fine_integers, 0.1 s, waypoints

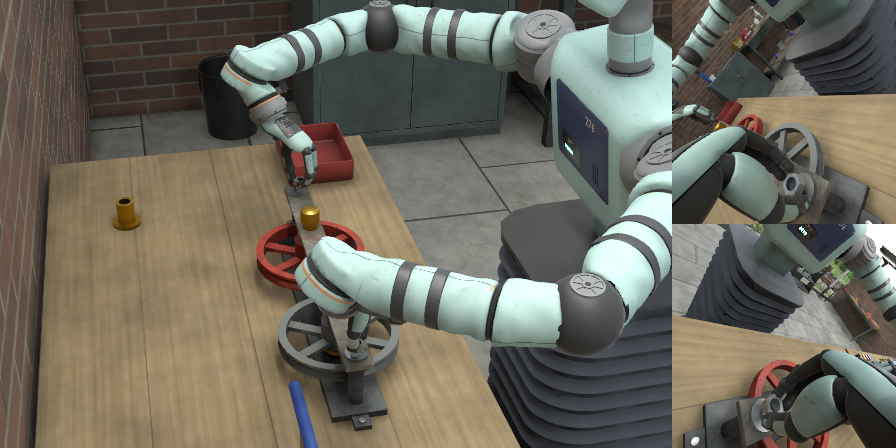R 514 -220 122, 0 0 -100, -62 79 0, 13, tips 13 27 105, 18 53 105, 3 50 104. L 513 223 117, 0 0 -100, 40 92 0, 27, tips 13 -20 104, 17 -59 105, 3 -59 105. Base. Camera 761 1247 970, -18 -83 -53, -98 21 0
51424,-22046,12188,10268,-29676,4,1277,1259,2656,10467,1761,5337,10530,320,5049,10359,51278,22316,11682,-6343,-30754,34,2658,1294,-1965,10392,1747,-5869,10487,343,-5897,10510,0,0,0

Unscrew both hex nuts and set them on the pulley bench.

51451,-22084,12148,10130,-29717,-45,0,1409,3209,10314,1763,4789,10379,319,5201,10461,51344,22355,11682,-6295,-30750,-11,2167,1294,-2265,10392,1748,-5569,10487,343,-5447,10510,26,79,2
